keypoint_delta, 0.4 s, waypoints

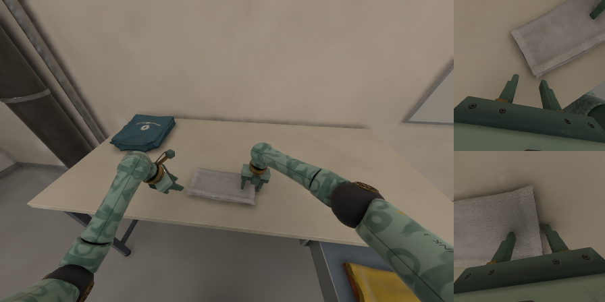R 106 565 416, -12 99 1, 99 12 -12, 60. L -202 499 388, 30 87 38, 62 12 -78, 44. Base. Head 7 40. Camera 1401, 0 64 77, 100 0 0

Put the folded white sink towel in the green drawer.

R499503500502501499502500499 L471504540553467466537521443 B500500500 E501500
